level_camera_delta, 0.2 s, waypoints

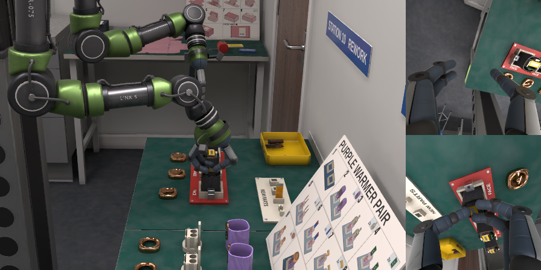R 30 628 1262, 0 99 17, -97 -4 22, 3, tips 0 -13 130, 12 12 131, -12 3 128. L -5 554 1674, 4 100 -2, 21 -3 -98, 62, tips 0 40 146, 12 -39 147, -12 -38 147. Base. Camera 706, 1 39 92, 100 -1 0

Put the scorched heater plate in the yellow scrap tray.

R499466500500500500497t500509495i500493496m500499500 L499500500500500500500t500501500i500500500 B500500500
